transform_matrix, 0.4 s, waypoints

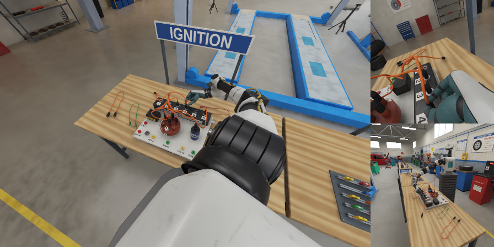R 381 -532 129, 20 79 -57, 97 -25 0, 0, tips 15 37 124, 16 59 125, 6 44 65, -10 41 58, -21 41 52. Base. Head -52 55. Camera 34 -64 736, 35 -45 -82, -79 -61 0
matrix: 0.149 0.968 0.204 0.381 0.555 -0.253 0.793 -0.532 0.818 -0.005 -0.575 0.129; gripper: 0.000; thumb: 0.015 0.037 0.124; index: 0.016 0.059 0.125; middle: 0.006 0.044 0.065; ring: -0.010 0.041 0.058; little: -0.021 0.041 0.052
base: 0.000 0.000 0.000
head: -0.913 0.961

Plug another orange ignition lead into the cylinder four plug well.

matrix: 0.147 0.968 0.203 0.379 0.555 -0.251 0.793 -0.532 0.819 -0.004 -0.574 0.126; thumb: 0.016 0.051 0.119; index: 0.019 0.045 0.120; middle: 0.006 0.045 0.063; ring: -0.011 0.042 0.057; little: -0.022 0.042 0.051
